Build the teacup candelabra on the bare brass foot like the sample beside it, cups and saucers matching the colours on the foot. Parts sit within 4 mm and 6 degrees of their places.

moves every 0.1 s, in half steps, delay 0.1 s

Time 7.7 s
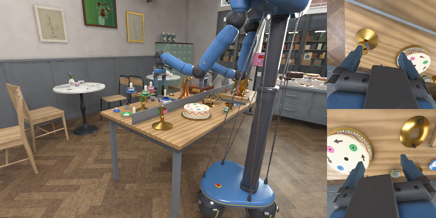C518 R590583671500600500558500581094e656546632 L491566600500600500558500581094e558532564

hold
R500506500 L500506500
R500518500e500518500 L500518500e500518500
R501532498e500536500 L500532500e500536500
R500536500e500542500 L500536500e500542500
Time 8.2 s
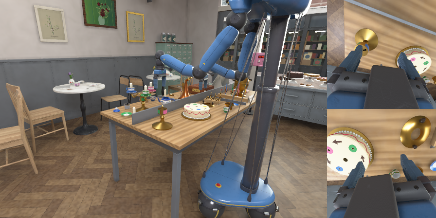C518 R590587671500600500558500581094e656550632 L491570600500600500558500581094e558536564

R500526500e500530500 L500526500e500530500
R500512500e500514500 L500512500e500514500
hold
hold
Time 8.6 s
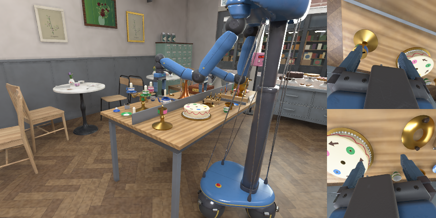C518 R590591671500600500558500581094e656554632 L491574600500600500558500581094e558540564

hold
hold
R502504520500490500460
R505510545500476500460
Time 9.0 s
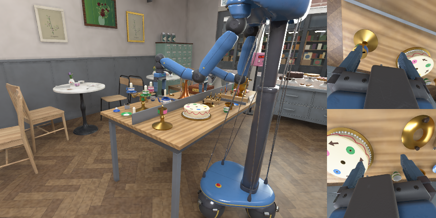C518 R590591673500600500555500583094e656554632 L491574600500600500558500581094e558540564

R508514573498460499460
R514518595497450501500
R525520611499444502460
R534520614501440503460
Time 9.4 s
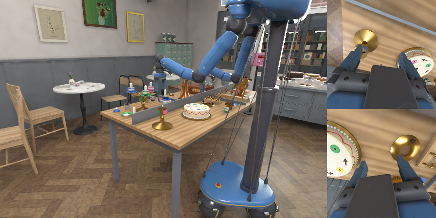C518 R593595692500600498523502597063e651553640 L491574600500600500558500581094e558540564

R545518613501438503467
R553516610502440501500
R562514605502442501500
R570512601501442503500
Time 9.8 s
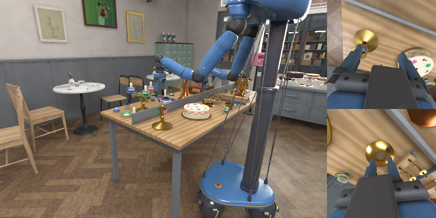C518 R604599716499600497478503597030e648550651 L491574600500600500558500581094e558540564

R578512596501444503500
R583510590501446503500
R583508581503448503500
R579506569503454503500
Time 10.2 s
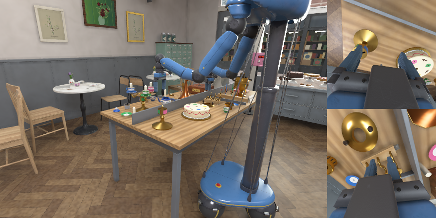C518 R621602736497600496441501580030e651546663 L491574600500600500558500581094e558540564

R562504548502466501500
R541502531502478501500
R520500515502488501500
hold
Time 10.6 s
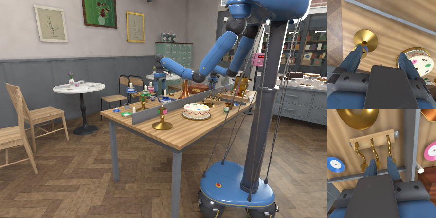C518 R631602744496600496427500568030e653544669 L491574600500600500558500581094e558540564

R500500500501500498500
hold
R498502499
R489512500
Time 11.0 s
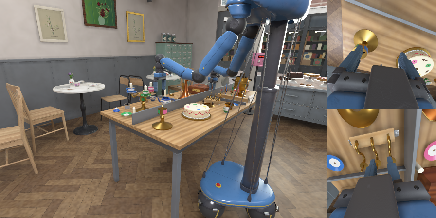C518 R631603744497600497427500568030e653544669 L491574600500600500558500581094e558540564

R480526500
R467542501
R460554502
R464554502
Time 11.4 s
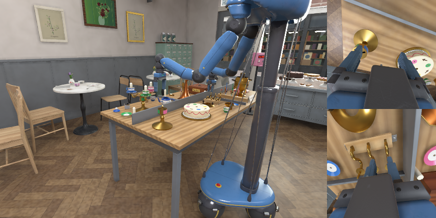C518 R625611744497600496427500568030e650543671 L491574600500600500558500581094e558540564

R476550501
R487546501
R494544499
R498536499
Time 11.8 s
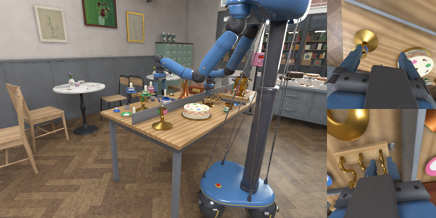C518 R621622744497600496427500568030e648540674 L491574600500600500558500581094e558540564

R501530498
R501518498
hold
hold
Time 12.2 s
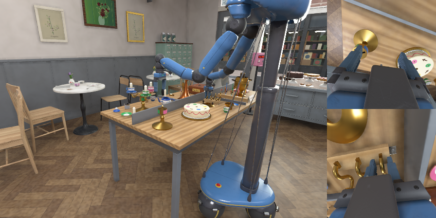C518 R621626744497600497427500568030e647539675 L491574600500600500558500581094e558540564

R500498500500500500470
hold
hold
hold
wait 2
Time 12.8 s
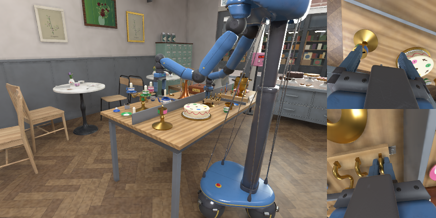C518 R621626744497600497427500568011e647539675 L491574600500600500558500581094e558540564

hold
hold
R500488500
R500476500
R500470500
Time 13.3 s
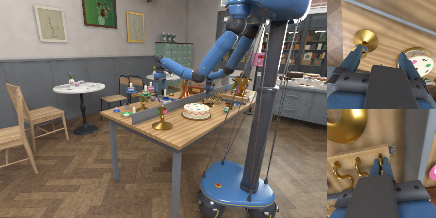C518 R621625744497600497427500568010e647540674 L491574600500600500558500581094e558540564

R501466498
R501450498
R498434499
R490426493502498501500
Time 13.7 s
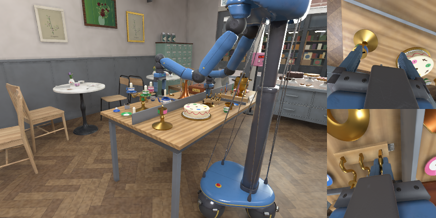C518 R621615744497600497427500568010e648542671 L491574600500600500558500581094e558540564

R476426485506496502500
R456428475508494506500
R439430465510492507500
R426426460511496509500
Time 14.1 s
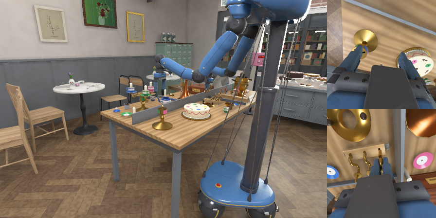C518 R614599740494600502424494565010e648545664 L491574600500600500558500581094e558540564

R417420456512502512500
R414420452512510514500
R412420452509514515500
R413420450506518516500
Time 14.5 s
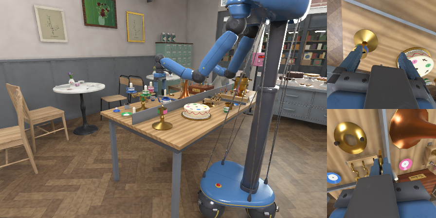C518 R596582730486598511428482567010e644547658 L491574600500600500558500581094e558540564

R410420451506522518500
R407422452502526520500
R408424450500526522500
R408424450498526521500
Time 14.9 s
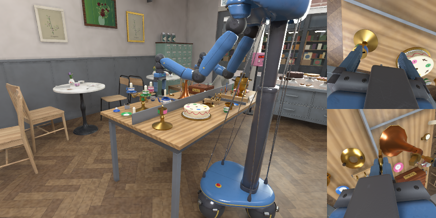C518 R576565719475595518444471578010e637546656 L491574600500600500558500581094e558540564

R409424448496528520500
R408426446496528520500
R407426447495524522500
R407426447493520521500
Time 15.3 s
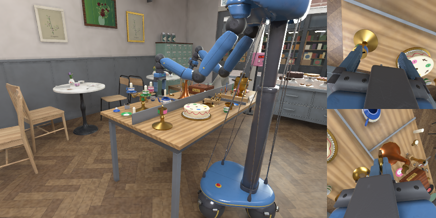C518 R556549707465591522466466588010e626542655 L491574600500600500558500581094e558540564

R410428446494516519500
R415430449498506514500
R422436454502498512500
R441452466506492507500
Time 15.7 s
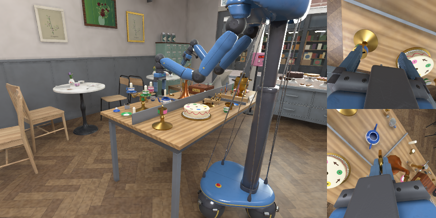C518 R536533696455587522478465591010e613535654 L491574600500600500558500581094e558540564

R461468479507490503500
R482482490
hold
R502498501
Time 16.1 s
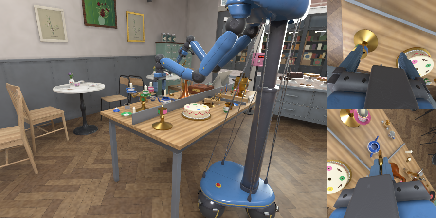C518 R529528691453585523475462589010e610532653 L491574600500600500558500581094e558540564

hold
hold
B500498494
B499494485
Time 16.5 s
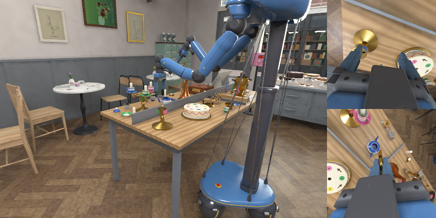C518 R529528692453585523475462589010e610532654 L491574601500600500558500581094e558540564

B497489473
B496484463
B495479453
B495476445
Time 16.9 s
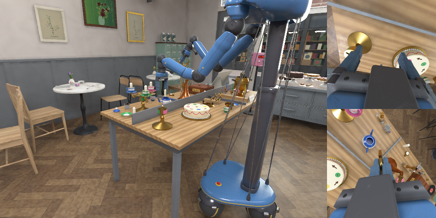C518 R544528705455585528483462591010e624532662 L498574618500600500565500576094e563540578

B494474438
B493472431
B492470427
B491469424
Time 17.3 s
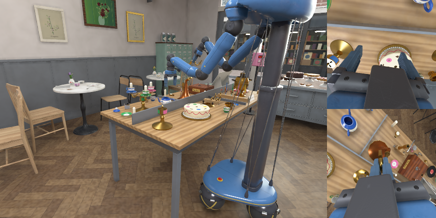C518 R582528732461585536501462592010e653532673 L520574655500600500579500561094e576540604

B491468422
B491468422
B492468423
B492470427
